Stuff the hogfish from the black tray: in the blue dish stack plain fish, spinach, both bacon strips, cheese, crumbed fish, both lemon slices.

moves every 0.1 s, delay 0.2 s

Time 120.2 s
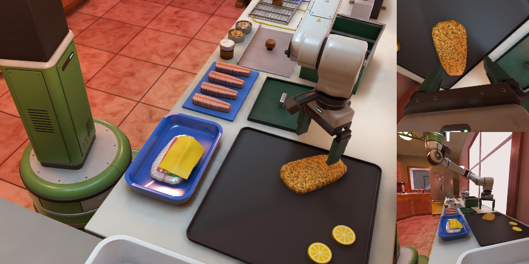C544 R569661404500600500457500590094e579572484

R501505495
R500502500
hold
hold
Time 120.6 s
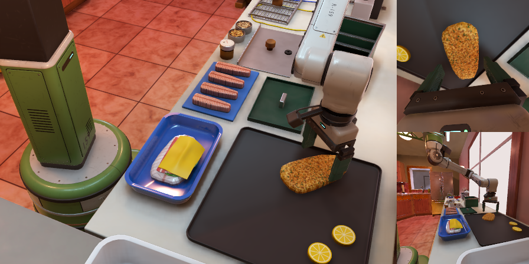C544 R569664400500600501462499593094e578573480

hold
R501508502
R502516503e496512502
R501518502500501500500
R500515501
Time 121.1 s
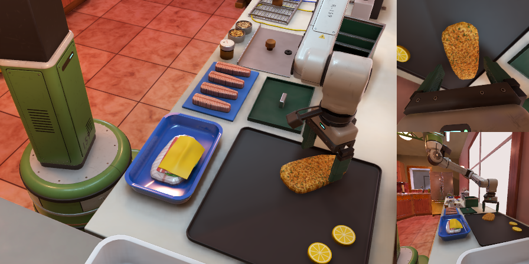C544 R570667401500600500462499593094e577576480

R500512500
R500509500
R500505500
hold
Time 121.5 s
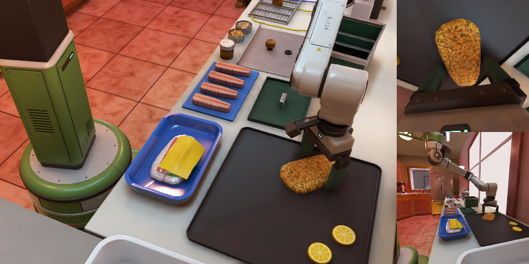C544 R570673401500600501463499593094e576579479

hold
R500499500499500500497
R500499500499500500496
R500500500500500500500
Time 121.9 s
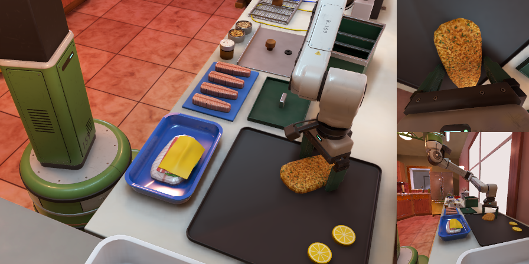C544 R570674401500600500463500593094e576579479

R499500500
hold
R500499500500500500497
hold
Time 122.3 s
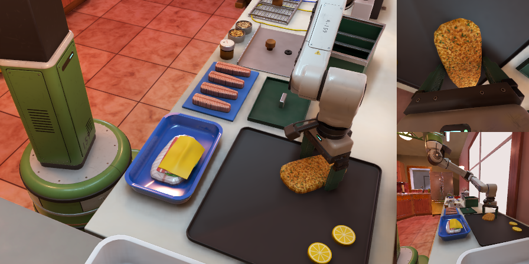C544 R570674401500600500463500593090e576579480

R500500500500500500497
hold
R500500500500500500497
hold
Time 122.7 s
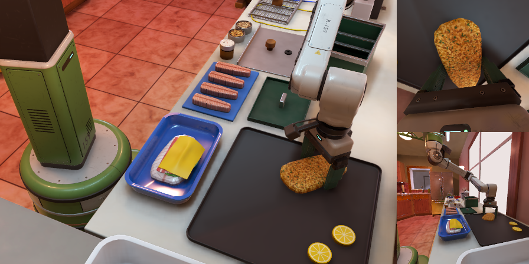C544 R570674401500600500463500593084e576579479

R500499500500500500497
hold
R500500500500500500497
R500498500
R499490500
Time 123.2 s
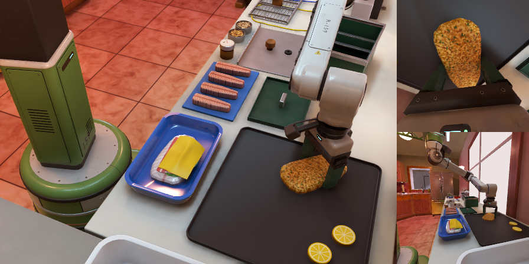C544 R570674401500600500463500593077e576579479

R497482500
R489474501
R479470503
R472476503
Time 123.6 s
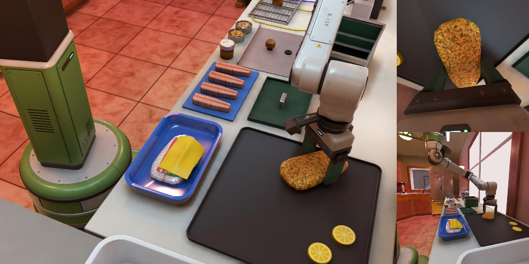C544 R568667402500600500463500593077e577576481

R472484503
R481491502
R491494501
hold
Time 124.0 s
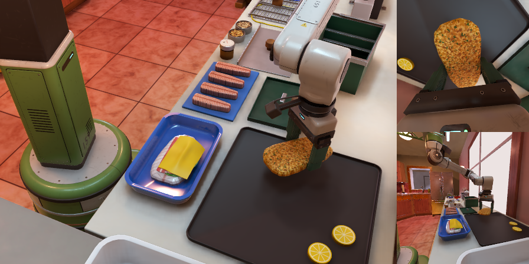C544 R557659403500600500463500593077e578573481

hold
hold
R487500501500496500500
R472500504500491500500
R458500506500486500500e494519498
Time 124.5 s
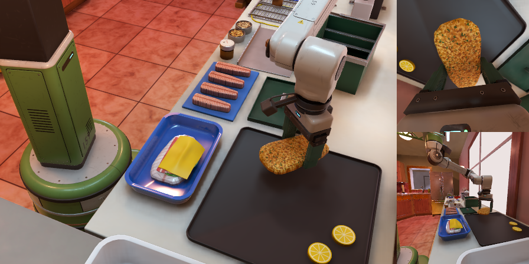C544 R556659403500600500462500593077e578573481

R449500507500483500500e491525496
R445500507500482500500
R445499508500481500500
R445500508500481500500
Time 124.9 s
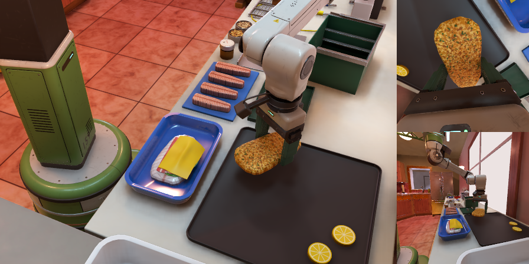C544 R537659406500600500443500582077e575583479

R445500507500482500500
R445500507500482500500
R446501508500481500500e475534484
R448504508500482501500e471535486
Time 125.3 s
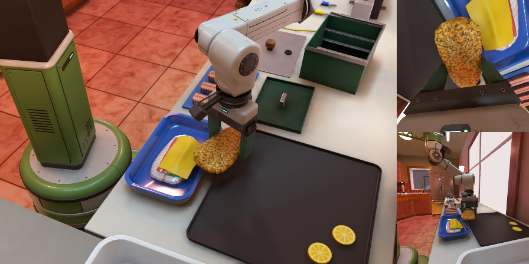C544 R513659409500600500423500563077e567595473

R454509506500484501500e472532488
R471514504500488500500
R488517502500491500500
R497513501
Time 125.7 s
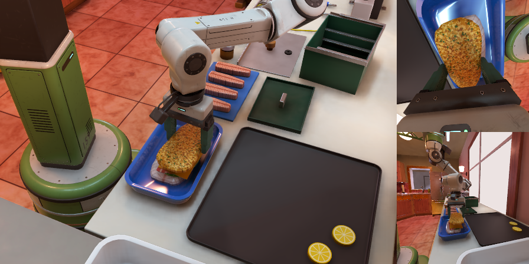C544 R492662412500600500409500542077e556608468

R500506500
hold
R500500500
hold
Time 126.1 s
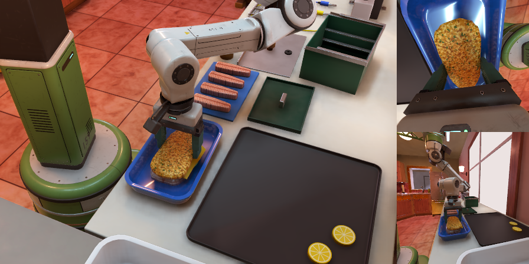C544 R491667412500600500407500537077e555610469

hold
hold
R500499500500500500515
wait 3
R500500500
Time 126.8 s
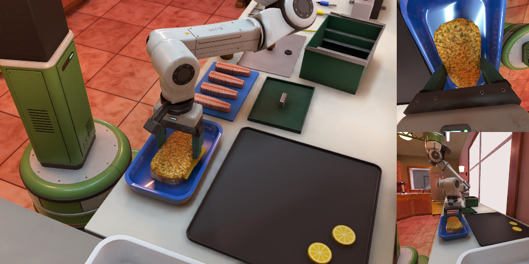C544 R491667412500600500407500537084e555610469

hold
R500496499
R502484498
R509474495e513481490
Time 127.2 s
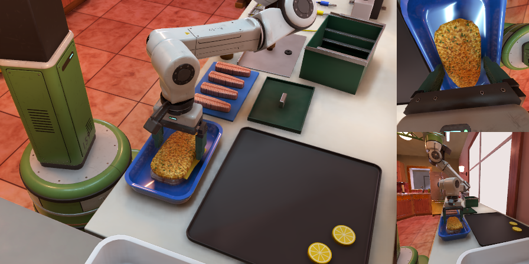C544 R491667412500600500407500537092e555610469

R524476486e521470489
R537484477500499500465
R543493473
R545498472
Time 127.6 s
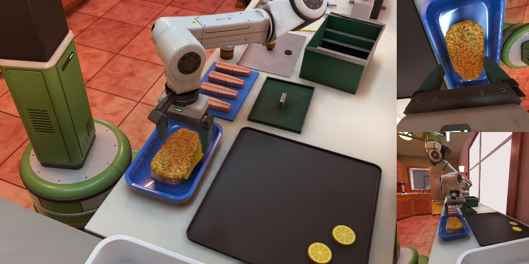C544 R498658408500600500407500537092e562600466

R546500471
R546501471
R545501472
R545500472
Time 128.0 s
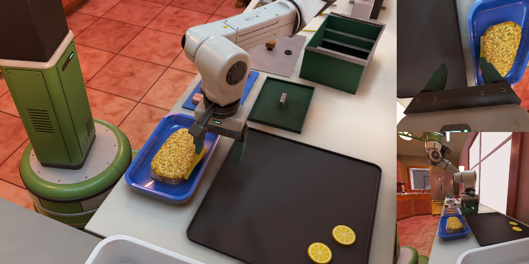C544 R518657395500600500407500536067e567593465

R545500471e502490491
R546500471e501491489
R545501472500499500500e500490486
R545500472e499489483
